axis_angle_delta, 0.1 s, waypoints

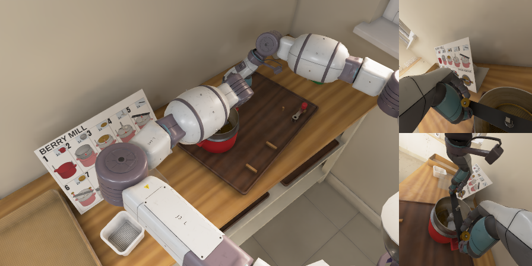R 825 -4 178, -1 0 -100, 10 100 0, 24, tips 21 36 153, 33 80 155, 9 80 155. L 722 180 178, 0 0 -100, -26 -97 0, 24, tips 22 -36 154, 34 -80 155, 9 -81 155. Base. Camera 65 381 1146, 54 -17 -82, -32 -95 -2

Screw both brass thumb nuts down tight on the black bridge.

right position: 0.0 0.0 0.1; rotation: 0.00 0.00 -1.00 2.0; gripper: 2.1; thumb: 0.0 -0.2 0.0; index: 0.0 -0.5 0.0; middle: 0.0 -0.1 0.0
left position: 0.0 0.1 0.2; rotation: 0.00 0.00 -1.00 2.0; gripper: 0.8; thumb: 0.0 -0.2 -0.1; index: 0.0 0.1 -0.1; middle: 0.0 0.1 -0.1
base: 0.0 0.0 0.0
